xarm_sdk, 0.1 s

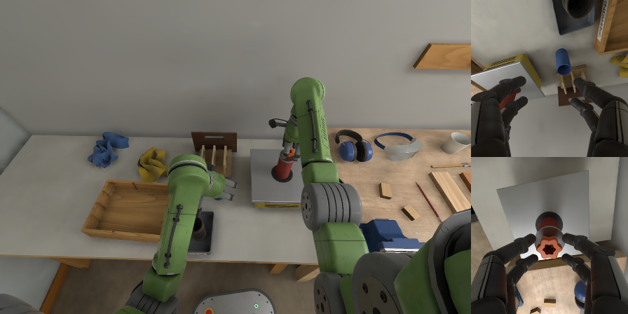R 566 -266 152, 0 0 -100, 95 -30 0, 39, tips 19 -28 147, 18 27 147, -18 27 146, -18 -27 147. L 446 5 167, 39 -20 -90, 46 89 0, 72, tips 19 44 146, 18 -44 146, -18 -44 146, -18 44 146. Base. Camera 107 -10 771, 59 -7 -80, -13 -99 0
right.set_servo_cartesian([566.2, -266.1, 152.5, 179.8, -0.1, 72.7])
right.set_gripper_position(261)
right.move_thumb(18.7, -27.6, 146.7)
right.move_index(18.4, 27.2, 146.5)
right.move_middle(-18.4, 27.4, 146.3)
right.move_ring(-18.4, -27.3, 146.6)
left.set_servo_cartesian([446.3, 5.1, 167.0, -180.0, 26.3, 152.5])
left.set_gripper_position(483)
left.move_thumb(19.0, 43.8, 146.2)
left.move_index(18.4, -43.9, 146.1)
left.move_middle(-18.4, -43.8, 146.4)
left.move_ring(-18.4, 43.9, 146.3)
base.move(0.0, 0.0, 0.0)

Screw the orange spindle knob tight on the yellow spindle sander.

right.set_servo_cartesian([566.5, -266.5, 151.7, 179.9, -0.1, 100.6])
right.set_gripper_position(260)
right.move_thumb(18.5, -27.8, 146.6)
right.move_index(18.4, 27.6, 146.5)
right.move_middle(-18.4, 28.0, 146.3)
right.move_ring(-18.4, -27.7, 146.6)
left.set_servo_cartesian([446.3, 5.2, 167.0, -180.0, 26.3, 152.5])
left.set_gripper_position(486)
left.move_thumb(19.0, 43.9, 146.2)
left.move_index(18.4, -44.2, 146.1)
left.move_middle(-18.4, -44.1, 146.4)
left.move_ring(-18.4, 43.8, 146.3)
base.move(0.1, 0.0, 0.0)
